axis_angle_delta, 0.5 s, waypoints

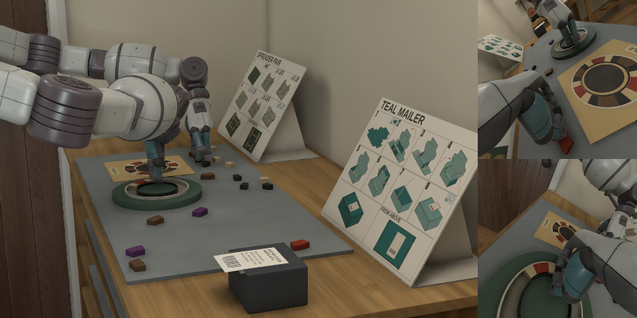R 615 184 922, -4 -1 -100, -6 100 -1, 7, tips 24 37 133, 27 74 136, 9 55 81. L 739 414 908, 0 0 -100, -15 99 0, 13, tips 24 -34 133, 26 -82 135, 9 -54 93. Base. Camera 610 -1756 1506, 11 96 -27, 99 -12 -2

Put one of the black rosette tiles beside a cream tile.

right position: 0.0 -0.1 1.4; gripper: 1.1; thumb: 0.0 -0.2 0.0; index: 0.0 0.2 0.0; middle: 0.0 -0.1 0.1
left position: 0.0 0.0 -0.1; rotation: 0.37 0.93 0.00 0.5; gripper: 0.4; thumb: 0.0 -0.5 0.0; index: 0.1 0.9 0.0; middle: 0.0 0.0 0.0
